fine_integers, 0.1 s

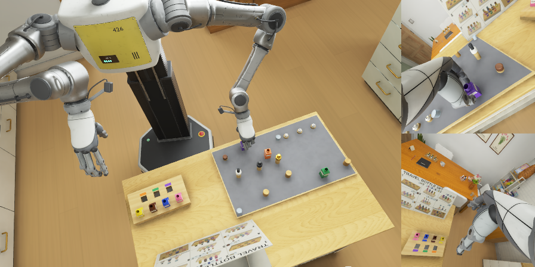R 562 11 548, 0 0 -100, 100 0 0, 104, tips 9 -10 133, 25 112 135, 7 113 135, -11 113 131. L 324 443 60, 0 0 -100, -98 -21 0, 22, tips 14 -25 134, 16 -78 136, 7 -47 80, -11 -44 71. Base. Camera 951 365 1253, -51 -9 -86, 5 99 -13
56218,1116,54767,22212,22217,-46,10370,876,-996,13307,2490,11223,13492,653,11267,13535,-1139,11307,13135,32382,44326,5991,24393,-19709,3,2161,1430,-2453,13396,1632,-7794,13590,669,-4674,8019,-1069,-4374,7100,0,0,0

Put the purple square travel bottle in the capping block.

56203,1136,54773,22214,22220,-50,10370,876,-993,13308,2491,11222,13493,655,11266,13535,-1140,11305,13136,32294,44237,5932,24396,-19708,1,1594,1530,-2803,13396,1632,-7194,13490,663,-4691,8047,-1067,-4374,7109,24,-8,-2
